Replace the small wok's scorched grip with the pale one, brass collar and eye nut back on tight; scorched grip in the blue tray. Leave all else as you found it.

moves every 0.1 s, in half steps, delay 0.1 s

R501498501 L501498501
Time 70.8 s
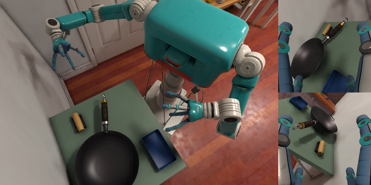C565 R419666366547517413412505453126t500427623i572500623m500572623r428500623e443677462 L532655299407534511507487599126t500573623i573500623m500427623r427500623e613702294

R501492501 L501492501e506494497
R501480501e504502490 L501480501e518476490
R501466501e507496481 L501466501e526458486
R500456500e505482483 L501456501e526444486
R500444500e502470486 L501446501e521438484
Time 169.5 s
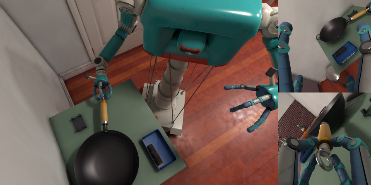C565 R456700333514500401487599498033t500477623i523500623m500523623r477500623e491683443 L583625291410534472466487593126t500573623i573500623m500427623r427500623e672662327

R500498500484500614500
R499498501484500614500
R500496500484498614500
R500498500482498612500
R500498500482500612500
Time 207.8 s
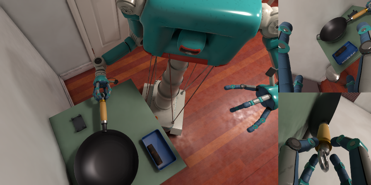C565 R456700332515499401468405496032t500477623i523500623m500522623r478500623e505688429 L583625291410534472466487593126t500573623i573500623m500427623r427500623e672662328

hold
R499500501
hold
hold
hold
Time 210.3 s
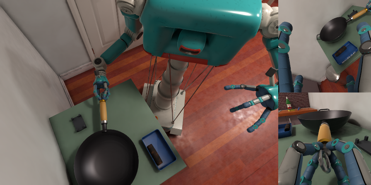C565 R456700332515500401435575490012t500488622i513500622m500513622r487500621e497686436 L583625291410534472466487593126t500573623i573500623m500427623r427500623e672662328

R499498504500500503500t500514492i480500487m500481488r519500488
R499498504497500509500t500501500i499500500m500499500r501500500
R499498504495500528500t500498500i501500500m500501500r499500500
R499496504493500548500t500497500i502500500m500502500r498500500
R500496503488500571500t500497499i503500499m500503499r497500499
R499498501486500588500t500492500i509500500m500508500r492500500
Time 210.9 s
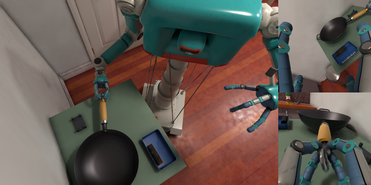C565 R456700332515499401414549487019t500484622i515500622m500516622r484500622e499687435 L583625291410534472466487593126t500573623i573500623m500427623r427500623e672662328

R500498503486500594500t500492500i509500500m500510500r490500500
R499498504486500597500t500493501i508500501m500508501r492500501
R500498506486500597500r496500501
R500498506486500597500
R499498507486500597500
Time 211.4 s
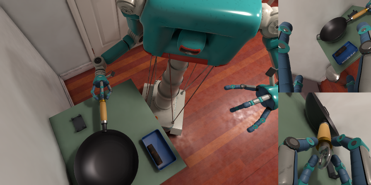C565 R455700333515499401405471486036t500476623i524500623m500525623r475500623e502687432 L583625291410534472466487593126t500573623i573500623m500427623r427500623e672662328

R499498507485500598500
R499498504485500598500
R500498500487500590500
R500498500490500557500
R500496500496500521500
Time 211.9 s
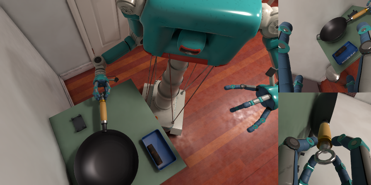C565 R455700334515499401461408495036t500475623i525500623m500525623r475500623e505688429 L583625291410534472466487593126t500573623i573500623m500427623r427500623e672662328

hold
hold
R501498501t500504500i496500500m500497500r504500500
R501498501500500497500t500512500i488500500m500489500r512500500
hold
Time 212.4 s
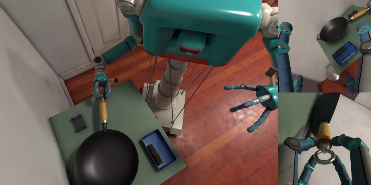C565 R455700334515499401463407495030t500479623i522500623m500523623r478500623e506688429 L583625291410534472466487593126t500573623i573500623m500427623r427500623e672662328

R501498501500500497500t500512500i488500500m500488500r512500500
R500498500500500494500t500505500i494500500m500495500r506500500
R500498500501500490500t500499500i499500500m500495500r501500500
R500496500502500486500t500507496i490500495m500492496r509500495
R501496499505500474500t500508496i489500494r510500494
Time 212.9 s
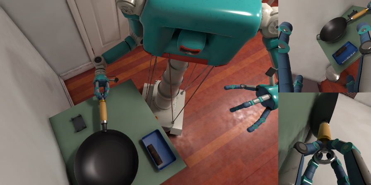C565 R455700334515499401456410494013t500487623i513500624m500513623r486500624e505688430 L583625291410534472466487593126t500573623i573500623m500427623r427500623e672662328

R501498499510500443500m500493496r510500495
R500498497513500413500i490500495r511500495
R500498497515500396500t500507497i489500494m500492496r512500494
R501498499517500392500i487500493m500491495r513500493
R501498499515500393500t500508496i486500493m500490495r515500493
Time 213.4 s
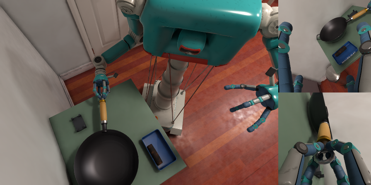C565 R455700334514500401411457487009t500489623i512500623m500511622r487500623e504687432 L583625291410534472466487593126t500573623i573500623m500427623r427500623e672662328

R501498499515500393500t500509496i485500492m500489494r516500492
R500498500517500392500t500510495i483500490m500488493r518500490
R500498500515500399500t500510495i481500489m500486492r520500488
R499498499509500435500i480500488m500484491r522500486
Rt500508495i480500487m500482489
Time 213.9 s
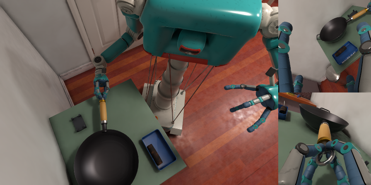C565 R455700334514499401414549487008t500493621i511500623m500514623r484500625e499686437 L583625291410534472466487593126t500573623i573500623m500427623r427500623e672662328

Ri480500487m500479488r526500484
Rt500507496i479500486m499478487r527500483
R501498499501498493500i478501485m499476486r531501478
R501498499503498470500t500508495i477501484m499475485r532501477
R501500499507496452500t500509495i477501484m499474484r531501479
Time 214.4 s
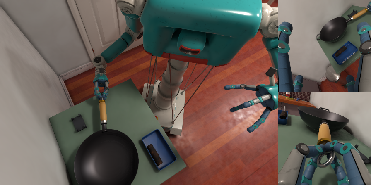C565 R455700334514499401417554488008t500494620i510500623m500515623r484500625e499686437 L583625291410534472466487593126t500573623i573500623m500427623r427500623e672662328

R501500499506496462500t500508496i477502484m498473484r530502479
Rt500509493r528500481
Rt500508494i479500485m500472483r527500482
Rt500507495i480500486m500473484r526500483
R503498497500498494500t500505496i481500486
R503498497502498477500
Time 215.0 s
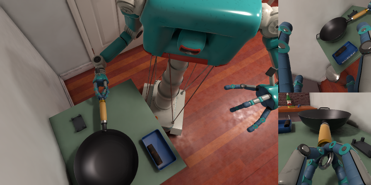C565 R455700335515500401429570489006t500498618i508500622m500517624r486500624e497685438 L583625291410534472466487593126t500573623i573500623m500427623r427500623e672662328

R501498496503500459500
R500498497504500452500t500506496i479500485m500472484
R500496497506500456500i478500484m500470482r526500483e496500499
R500498497502500472500t500506496r527500482
hold
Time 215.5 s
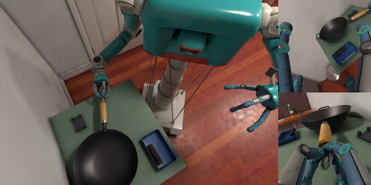C565 R455700335515501401456589494006t500499617i508500622m500518624r486500623e496685440 L583625291410534472466487593126t500573623i573500623m500427623r427500623e672662328

R503496497t500505496m500470482
Rt500505497i479500485m500471483r526500483
Rt500504497
R500496497
Rt500503498i486500491m500480491r518500491
R500496497498500496500t500501499i496500498m500495498r504500498
R500498497498502490500t500499500i501500500m500501500r499500500
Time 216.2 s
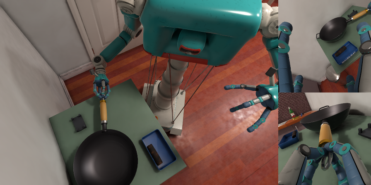C565 R455700335515501401458590494006t500499617i509500623m500519624r486500624e496685440 L583625291410534472466487593126t500573623i573500623m500427623r427500623e672662328

R500498497501502482500t500498500i503500500m500502500r497500500
R500498497502500472500t500497500i504500500m500503500r496500500
R500498497504500460500t500493501i507500499m500505500r494500500
R501500499506500459500t500480503i514500499m500511499r488500499
R500500500502500474500t500476504i515500499r491500500
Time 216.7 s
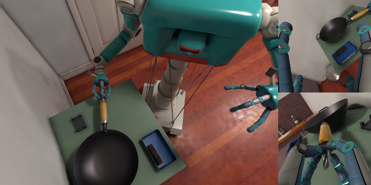C565 R456700334515500401484599497021t500489619i517500623m500524624r480500623e494684441 L583625291410534472466487593126t500573623i573500623m500427623r427500623e672662328

R499498501500500492500t500479503i511500500m500504499r494500500
Rt500493502i504500501m500498500r498500500
Rt500501501i499500501m500496500
hold
Rm500498500
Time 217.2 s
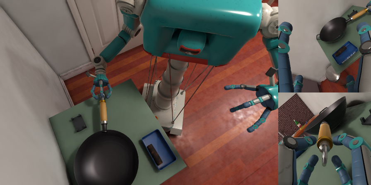C565 R455700334515499401488599497039t500474623i526500623m500526623r474500623e494684441 L583625291410534472466487593126t500573623i573500623m500427623r427500623e672662328

Rt500506500i493500500m500493500r507500500
R500498500501500499500t500511500i488500500m500488500r512500500
R501498499t500511500i487500500m500488500r512500500
R501498499t500512500i488500500m500488500r512500500
R500498497500500497500t500506497i489500495m500490495r510500495
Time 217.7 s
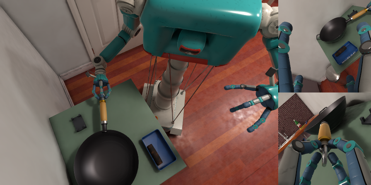C565 R455700334515500401489599498016t500486623i514500624m500515624r486500624e494684441 L583625291410534472466487593126t500573623i573500623m500427623r427500623e672662328

Rt500511494i483500490m500483490r517500490
R501498499500500497500t500504497i490500494m500492495r510500494
Ri493500496m500495497r508500496
R500498500500500497500i492500496m500493497r509500496
Rt500504498i491500495m500492496r510500495
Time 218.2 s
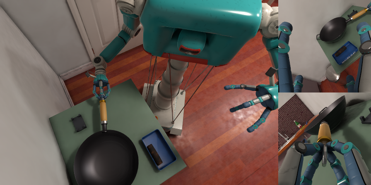C565 R455700334514499401491600498010t500489622i511500622m500512622r488500622e494684441 L583625291410534472466487593126t500573623i573500623m500427623r427500623e672662328

R500498500501500499500t500505497i490500494m500491495r511500494
R500498500501500499500t500506497i489500494m500489495r512500494
R500498500501500493500t500507496i487500493m500488494r514500493
R500498500501500484500i486500492m500487493r515500492
R501498499502500474500t500508496i485500492m500486492r516500491
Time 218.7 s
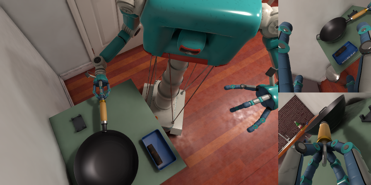C565 R455700334515500401498600499009t500489621i511500622m500511622r488500622e493684441 L583625291410534472466487593126t500573623i573500623m500427623r427500623e672662328

R500498497506500464500t500509495i484500490m500485491r517500490
R499498499507500455500t500510494i482500489m500483489r518500489
R499498499508500445500t500512493i480500487m500482488r519500488
R501498499508500442500t500513492m500480487r520500487
R500498500508500447500t500515491i479500486m500478486
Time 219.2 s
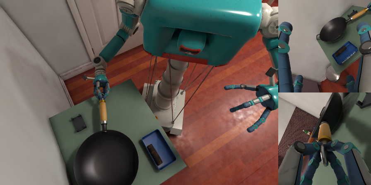C565 R455700334514499401538592505012t500488622i512500622m500513623r490500622e490683443 L583625291410534472466487593126t500573623i573500623m500427623r427500623e672662328

R500498500506500462500i477500485m500475483
R500498500504498479500t500515490i474500482m500472480
Rt500515491i472500482m500472481r520500485
Rt500515490i471500480m500471479r521500484
Ri470500479m500470478r522500483
Rt500515490i468500478m500470477r523500482
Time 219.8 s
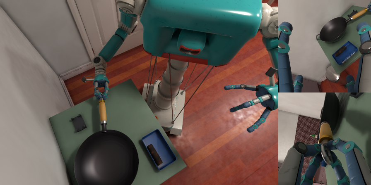C565 R455700334514500401553584507010t500491620i515500623m500514624r493500620e488682445 L583625291410534472466487593126t500573623i573500623m500427623r427500623e672662328

R501498499504498476500t500516489i468500477m500469476r523500481
R501498499508498445500i467500476m500468475r524500480
R501500499508498442500t500517488i465500475m500467474r525500480
R501500499505498469500t500517487i463500472m500468474r524500479
Ri461500471m500469474
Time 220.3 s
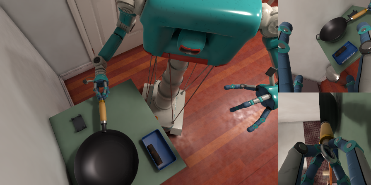C565 R455700334514500401576564511006t500492620i518500624m500511622r497500617e485681446 L583625291410534472466487593126t500573623i573500623m500427623r427500623e672662328

Rt500518486i460500470m500468473r522500481
Rt500519485i459500468m500468471r522500480
Rt500515488i463500473m500472476r518500484
R500496497497498503500t500503496i479500488m500487490r503500496
R500496497496498516500t500489502i499500498m500506499r485500505
R500498497494500527500t500484503i506500499m500513501r479500506
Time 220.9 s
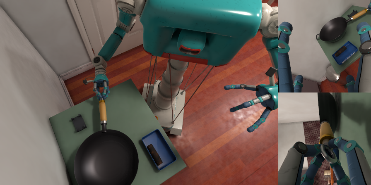C565 R455700334515500401575566511006t500491620i518500623m500511622r497500617e485680446 L583625291410534472466487593126t500573623i573500623m500427623r427500623e672662328

R500498497494500536500t500483504i507500500m500515502
R500498500493498540500m500514502
R499498504493498543500t500496501i503500501m500506501
R497498509493500543500t500501500m500501500
R499496513493500543500i499500500m500498500
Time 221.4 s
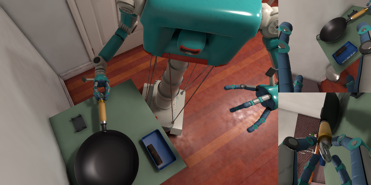C565 R455700334515500401547588507039t500474623i525500623m500526623r477500623e488682445 L583625291410534472466487593126t500573623i573500623m500427623r427500623e672662328

R498496514493500543500
R499498510493500543500
R499498504493500543500
R500498500495500531500
R500498500498500514500
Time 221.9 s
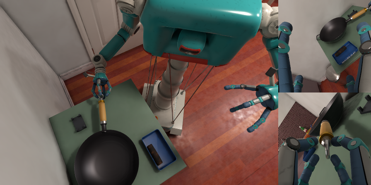C565 R455700336515500401508600501035t500476623i524500623m500524623r477500623e493683443 L583625291410534472466487593126t500573623i573500623m500427623r427500623e672662328

hold
hold
R494498500500498503500t500505500i495500500m500495500r504500500
R490498499499494504500t500512500i488500500m500488500r511500500
R490498499499496504500t500512500i488500500m500488500r511500500
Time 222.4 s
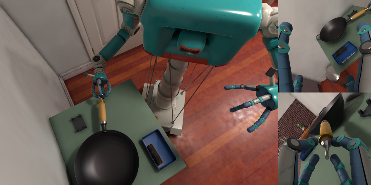C565 R454700336517499401505600500027t500480623i520500623m500521623r480500623e491683443 L583625291410534472466487593126t500573623i573500623m500427623r427500623e672662328

R494498500500498503500t500511500i489500500m500489500r511500500
R497498500500500503500t500508496i488500494m500488494r511500495
R500498500500500503500t500503500i496500500m500496500r503500500
R500498500t500505498i493500497m500493497r506500497
Rt500508497i488500494m500489495r511500495
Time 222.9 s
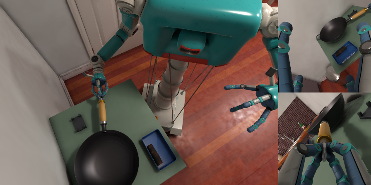C565 R453700336517500402503600500004t500491622i509500622m500509622r491500622e490683442 L583625291410534472466487593126t500573623i573500623m500427623r427500623e672662328

R500498500500500497500t500510494i485500491m500486491r514500492
Rt500507496i488500494m500490495r510500495
R500498500501500496500t500505498i492500496m500494497r506500497
R500498500503500491500t500503498i494500497m500495498r504500498
R500498500504500481500t500503499i495500498m500496498r503500499
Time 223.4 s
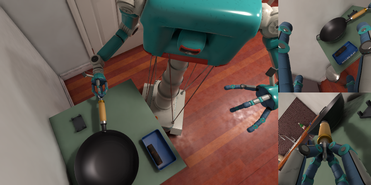C565 R453700336517500402506600501000t500493622i507500622m500506621r493500621e490683442 L583625291410534472466487593126t500573623i573500623m500427623r427500623e672662328

R500498500503500473500t500502499i496500498m500497499r502500499
R500498500506500467500t500501499i497500498m500498499
R500498500507500463500i497500498r502500499
R499498499507500463500t500501499m500499499r502500499
R500498497506500467500i497500499
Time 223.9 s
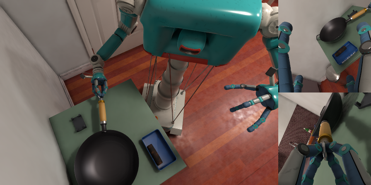C565 R453700336518500402534594506001t500492622i508500622m500506621r492500622e487682444 L583625291410534472466487593126t500573623i573500623m500427623r427500623e672662328

R501500499504502479500t500502499i496500498m500498499r503500498
Rt500503499i494500498m500496499r505500498
Ri494500497m500496498
R499498499501500496500
Ri495500497m500497498r504500498
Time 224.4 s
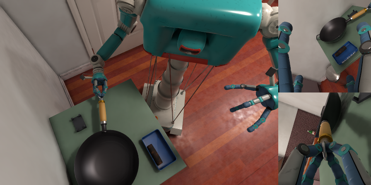C565 R453700337518499402541591507001t500493622i507500622m500507622r492500622e487682445 L583625291410534472466487593126t500573623i573500623m500427623r427500623e672662328

Rt500502499i497500498m500498499r502500498
Rt500501500i498500499m500499500r501500499
R500500497501502501500t500493501i505500501m500506501r494500501
R500500497499502507500t500481502i519500502m500520503r481500502
R500500497499502510500t500475501i527500501m500529502r473500501
R499498499499500510500t500470502i525500500m500533503r476500501
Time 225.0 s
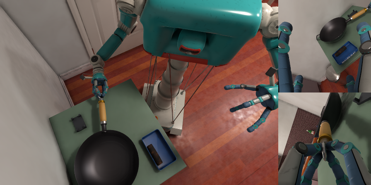C565 R453700336517499402536593506026t500479624i521500624m500518623r478500623e488682444 L583625291410534472466487593126t500573623i573500623m500427623r427500623e672662328

R500496503499500510500m500523500
R500498503499500510500t500492499m500510499
R500498503m500502500
R499498507t500501500m500499500
R497498527
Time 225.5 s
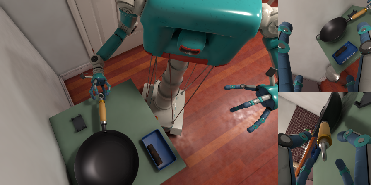C565 R453700336518500402530595505063t500462623i537500623m500538623r463500624e488682444 L583625291410534472466487593126t500573623i573500623m500427623r427500623e672662328

R491494547501500501500
R489484556507498510500
R492472553516494518500
R493462540525492526500
R494454527529492533500
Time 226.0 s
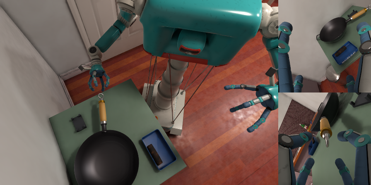C565 R451696349520513403518597517061t500463623i537500623m500538623r463500624e485673457 L583625291410534472466487593126t500573623i573500623m500427623r427500623e672662328

R495450523531492534500
R496450521531492534500
R495450520529490533500
R496450519529490533500
R498456517526492530500
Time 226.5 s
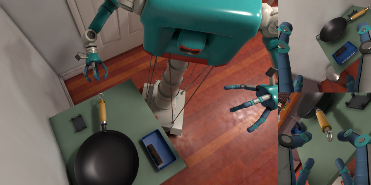C565 R450685354519543412489590541061t500463623i537500623m500538623r463500624e469657468 L583625291410534472466487593126t500573623i573500623m500427623r427500623e672662328

R498464514522494526500
R497478509513498515500
R499490504
hold
hold
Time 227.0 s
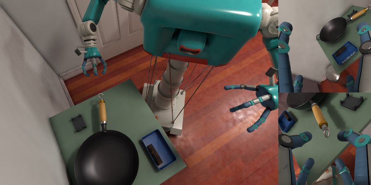C565 R449679357514557419474581552061t500463623i537500623m500538623r463500624e460644471 L583625291410534472466487593126t500573623i573500623m500427623r427500623e672662328

hold
hold
hold
hold
hold
